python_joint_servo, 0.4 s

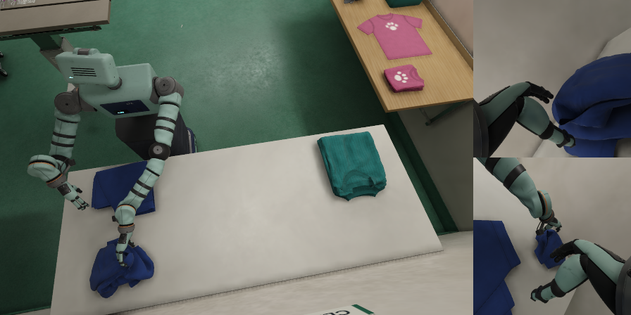R joints 59 36 -4 115 99 -139 67, 544 -188 203, 8 -3 -100, 89 45 6, 65, tips 13 0 105, 18 78 106, 3 78 105. L joints 92 8 -65 30 26 -40 70, 795 -33 96, 52 1 -85, -83 22 -51, 75, tips 13 4 104, 18 -83 106, 3 -83 105. Torso joints 177. Base. Camera 831 445 1147, -37 5 -93, 15 99 0
right.servo_j([1.025, 0.620, -0.064, 2.014, 1.731, -2.424, 1.168])
right.gripper.move(0.065)
right.move_thumb(0.013, 0.000, 0.105)
right.move_index(0.018, 0.078, 0.106)
right.move_middle(0.003, 0.078, 0.105)
left.servo_j([1.614, 0.142, -1.140, 0.521, 0.461, -0.694, 1.223])
left.gripper.move(0.075)
left.move_thumb(0.013, 0.004, 0.104)
left.move_index(0.018, -0.083, 0.106)
left.move_middle(0.003, -0.083, 0.105)
torso.move(0.177)
base.move(0.000, 0.000, 0.000)

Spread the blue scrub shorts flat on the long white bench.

right.move_index(0.018, 0.078, 0.105)
left.servo_j([1.619, 0.095, -1.163, 0.416, 0.407, -0.600, 1.229])
